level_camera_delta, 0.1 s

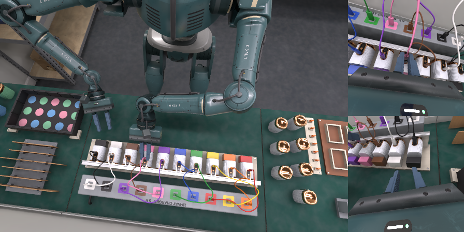R -302 764 228, 16 53 -83, -98 0 -18, 34. L -115 724 100, -9 62 -78, -99 0 11, 11. Base. Camera 825, -1 94 34, 100 1 0

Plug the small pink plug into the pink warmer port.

R500500500500500500500 L499503501500500500489 B500500500
